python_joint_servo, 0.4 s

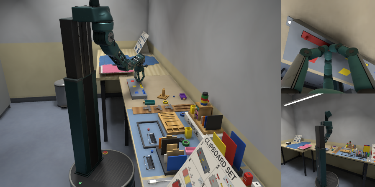R joints -84 39 58 25 -65 139, 99 565 846, 0 1 -100, 51 -86 -1, 1, tips 0 -7 152, 10 6 151, -7 4 152. Torso joints 691. Base. Camera 808 -1260 1569, -33 86 -40, 93 36 1
arm.servo_j([-1.463, 0.678, 1.007, 0.439, -1.126, 2.420])
arm.gripper.move(0.001)
arm.move_thumb(0.000, -0.007, 0.152)
arm.move_index(0.010, 0.006, 0.151)
arm.move_middle(-0.007, 0.004, 0.152)
torso.move(0.691)
base.move(0.000, 0.000, 0.000)

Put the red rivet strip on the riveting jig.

arm.servo_j([-1.466, 0.686, 0.994, 0.432, -1.131, 2.425])
arm.gripper.move(0.003)
arm.move_thumb(0.000, -0.009, 0.152)
arm.move_index(0.011, 0.006, 0.152)
arm.move_middle(-0.008, 0.004, 0.152)
